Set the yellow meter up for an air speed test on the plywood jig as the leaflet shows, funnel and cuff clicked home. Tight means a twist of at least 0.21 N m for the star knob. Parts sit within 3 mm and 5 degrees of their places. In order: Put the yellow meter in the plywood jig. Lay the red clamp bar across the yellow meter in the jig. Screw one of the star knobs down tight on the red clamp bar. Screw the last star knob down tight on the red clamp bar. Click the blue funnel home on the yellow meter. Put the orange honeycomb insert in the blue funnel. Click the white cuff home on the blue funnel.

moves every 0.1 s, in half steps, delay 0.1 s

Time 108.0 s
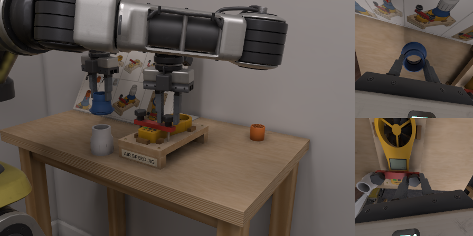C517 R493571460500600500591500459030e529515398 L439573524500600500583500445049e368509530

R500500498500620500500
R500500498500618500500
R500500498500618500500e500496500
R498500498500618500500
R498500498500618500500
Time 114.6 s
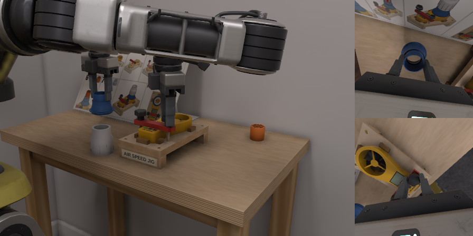C517 R492571460500600500530500405028e529517398 L439573524500600500583500445049e368509530

hold
R502500500500504500517
hold
R502500500500504500500
hold
R500494500
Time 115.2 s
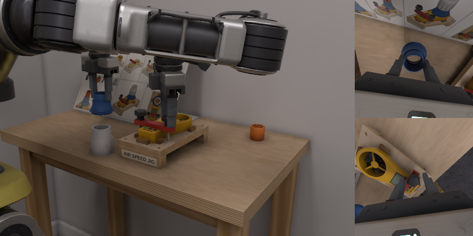C517 R493571460500600500528500404045e529517398 L439573524500600500583500445049e368509530

R500478500
R492462504500490500500e502480510
R473452517500462500500e501476532
R455458531500430500500
R439476542500402500500
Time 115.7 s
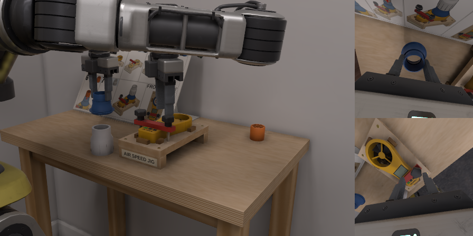C517 R489563463500600500545500411045e529514401 L439572524500600500583500445049e368509530

R434498546500394500500
R441518540500408500500
R457532529500434500500
R480540513500466500500
R496540504
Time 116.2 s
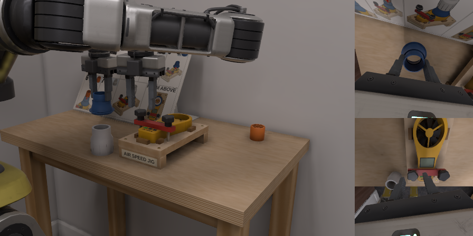C517 R475566472500600500595500468045e524516419 L439573524500600500583500445049e368509530

R500530500
R500516500
hold
R500502500500500500460
R500500500500500500460
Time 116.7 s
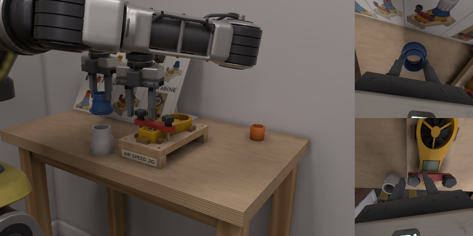C517 R475571472500600500595500469045e524519420 L439573524500600500583500445049e368509530

R500500500500500500460
R502498500500500500490
R502498500500510500490
R502500500500536500490
R500500500500560500500e502498498
